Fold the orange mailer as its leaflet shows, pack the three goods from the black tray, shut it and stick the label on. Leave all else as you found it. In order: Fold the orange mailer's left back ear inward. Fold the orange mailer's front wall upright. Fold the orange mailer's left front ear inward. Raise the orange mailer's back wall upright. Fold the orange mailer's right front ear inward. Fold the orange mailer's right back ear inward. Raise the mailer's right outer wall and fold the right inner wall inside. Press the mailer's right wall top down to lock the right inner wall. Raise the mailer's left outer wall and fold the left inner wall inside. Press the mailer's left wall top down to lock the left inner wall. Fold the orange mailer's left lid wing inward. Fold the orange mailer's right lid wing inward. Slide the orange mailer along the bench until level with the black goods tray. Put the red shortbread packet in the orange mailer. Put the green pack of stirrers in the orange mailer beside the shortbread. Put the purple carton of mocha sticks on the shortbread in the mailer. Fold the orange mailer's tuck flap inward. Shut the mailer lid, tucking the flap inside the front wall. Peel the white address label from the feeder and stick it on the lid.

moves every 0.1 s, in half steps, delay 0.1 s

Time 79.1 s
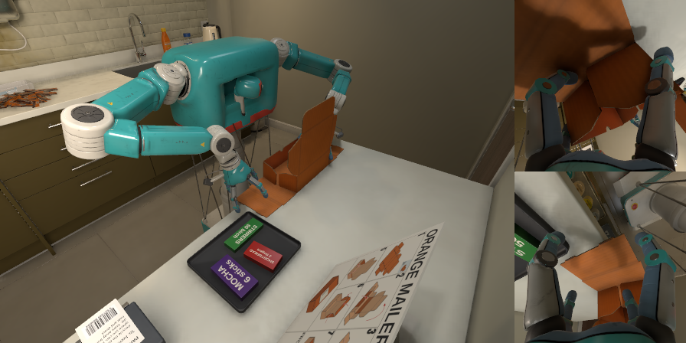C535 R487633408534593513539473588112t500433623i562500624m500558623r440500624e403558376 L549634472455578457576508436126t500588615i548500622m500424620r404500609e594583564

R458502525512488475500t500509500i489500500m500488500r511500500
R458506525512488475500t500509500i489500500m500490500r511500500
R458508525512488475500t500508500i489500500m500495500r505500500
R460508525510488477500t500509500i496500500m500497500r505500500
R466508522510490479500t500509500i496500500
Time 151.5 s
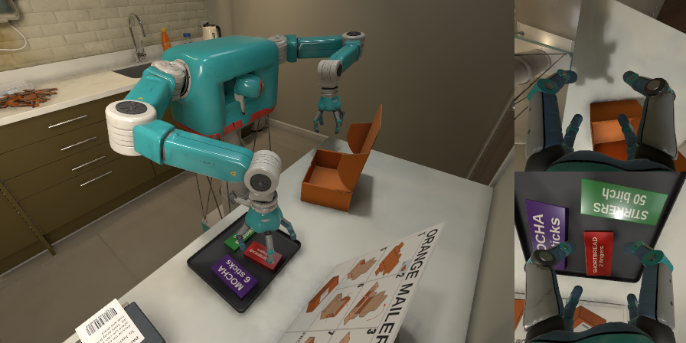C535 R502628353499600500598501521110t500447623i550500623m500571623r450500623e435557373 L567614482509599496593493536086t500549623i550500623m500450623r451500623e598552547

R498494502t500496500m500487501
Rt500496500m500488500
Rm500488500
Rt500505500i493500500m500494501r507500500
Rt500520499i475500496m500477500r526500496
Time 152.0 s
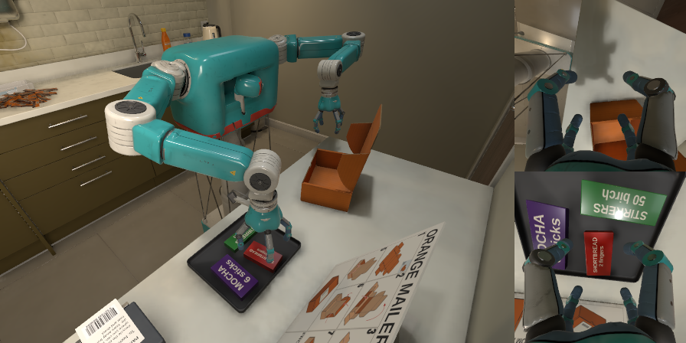C535 R502628353499600500598501521096t500445623i549500623m500554623r451500623e434557373 L567614482510599496593493536086t500549623i550500623m500450623r451500623e598552547

Rt500503500i498500500m500497500r502500500
R498500502t500502500i498500500m500493499r502500500
R496512504t500496500i507500501m500502499r492500501
R492526505t500496500i509500501m500505500r491500501
R494540504t500494500i513500501m500509500r487500501
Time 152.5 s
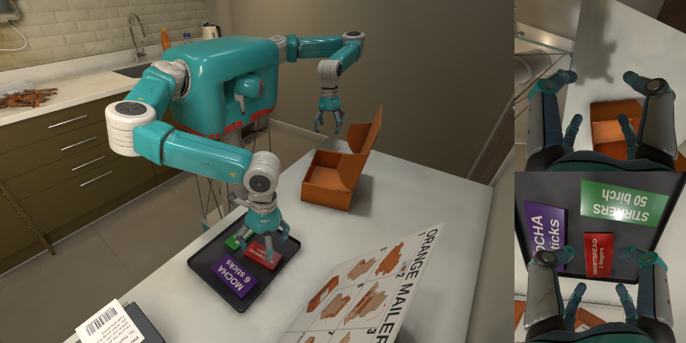C535 R501631354499600500598501521081t500451624i543500623m500546623r457500623e434559373 L567614482510599496593493536086t500549623i550500623m500450623r451500623e598552547

R498548502i511500500r490500500
R498544502
R498530502
R498512502498502500500i501500500
hold
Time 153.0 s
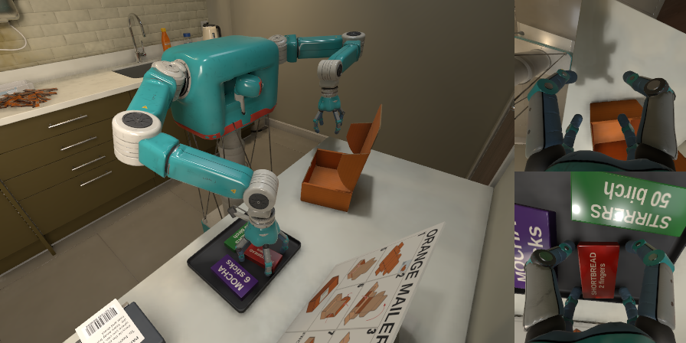C535 R500641354499600500598501521093t500447624i553500623m500553623r447500623e435564373 L567614482510599496593493536086t500549623i550500623m500450623r451500623e598552547

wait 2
Rt500506500i496500500m500496500r505500500
Rt500512500i489500500m500489500r512500500
Ri489500500m500489500r512500500
Rt500507500i488500500m500488500r512500500
Rt500504500i489500500m500490500r505500500
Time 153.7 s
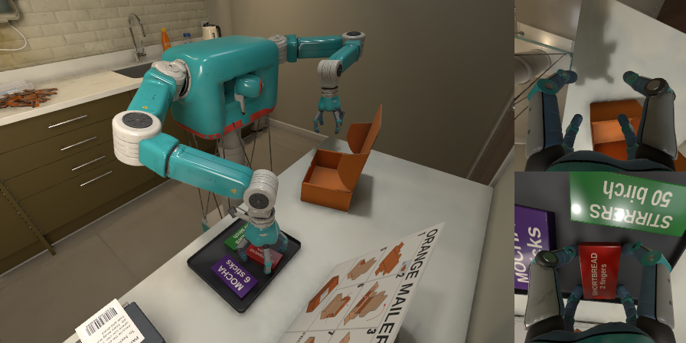C535 R500641354499600500598501520074t500457624i544500623m500544623r457500623e435564373 L567614482510599496593493536086t500549623i550500623m500450623r451500623e598552547

Rt500498499i494500499m500494499r506500499
Rt500502499i491500498m500489498r512500498
Rt500507499i486500497m500484497r518500497
Rt500509499r518500497
Ri487499498
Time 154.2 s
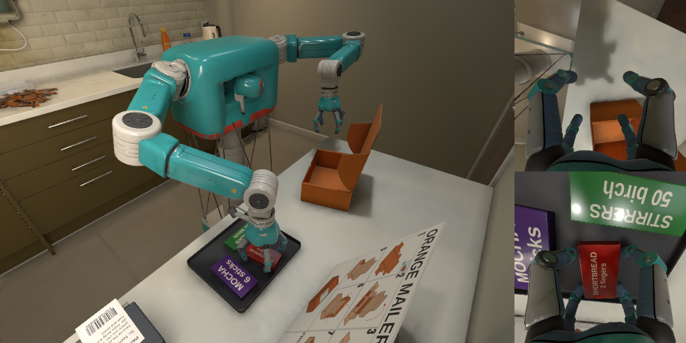C535 R500641354499600500598501520070t500457623i540500623m500541623r459500623e435564373 L567614482510599496593493536086t500549623i550500623m500450623r451500623e598552547

Ri487499498m499485497r517499497
Ri487499498m499484497r517499497
Ri487499498m499484497r517499497
R500494502i487499498m499485497r518499497
R500478502i487498498m499485497r518498497
R503454510i487498498m499485497r518498497
R516428533i487498498m498485497r517498496
R528416558500498500500i487498498m498485497r517498496
R540426583500494500500i487498498m498485497r517498496e518460501
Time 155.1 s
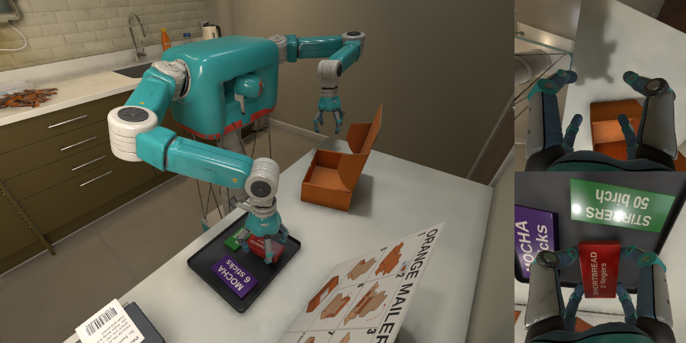C535 R503630359499600499598501521070t500457623i540500623m500541623r459500623e435558373 L567614482510599496593493536086t500549623i550500623m500450623r451500623e598551547

R549446602502492500500i487498497m498485497r517498496
R552462610502490500500i487497497m498485497r517497496
R556472614500488500500i487497497m498485497r517497496
R556478614500490500500i488497498m498485497r518497496
R555484616500490500500i488497498m498485497r518497496e579500520
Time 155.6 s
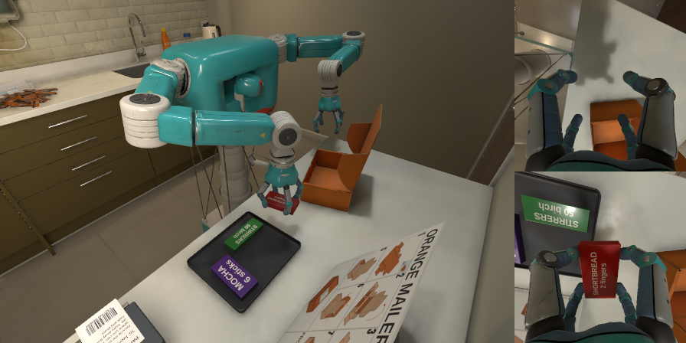C535 R517618387500600500596501529070t500457623i540500623m500541623r459500623e449554375 L567614482509599496593493536086t500549623i550500623m500450623r451500623e598551547

R555488618500488500500i488497498m498485497r518497496e582498526
R556492614502488500500i488497498m498485497r518497496e584502532
R566494609502490498500i488497498m497485497r518497496
R577500602500494500500t500508499i488497498m497485497r518497496
R591498591i488497498m497486497r518497496 L500496502
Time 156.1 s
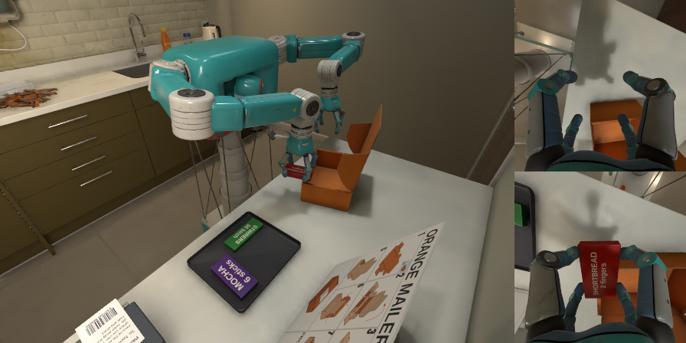C535 R534616418500600500592500538070t500457623i540500623m500541623r459500623e473555386 L567614482510599496593493536086t500549623i550500623m500450623r451500623e598552547

R600502578500498500500i488497498m497486497r518497496
R603506566i488496498m497486497r518497496
R598508553i488496498m497486497r518496496
R572512531i488496498m497486497r518496496
R543514511i489496498m497486497r518496496
